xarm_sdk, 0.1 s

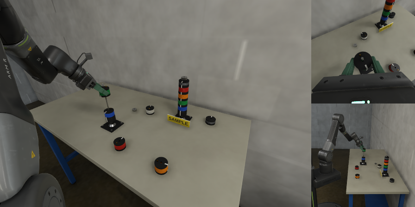R 614 -9 207, 28 -58 -77, -90 -44 0, 49. Camera -37 -194 481, 87 -8 -49, -11 -99 -4
arm.set_servo_cartesian([614.1, -9.5, 207.5, 180.0, -40.1, -63.7])
arm.set_gripper_position(376)

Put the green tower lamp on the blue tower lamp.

arm.set_servo_cartesian([614.1, -9.7, 166.6, 180.0, -40.0, -63.7])
arm.set_gripper_position(302)
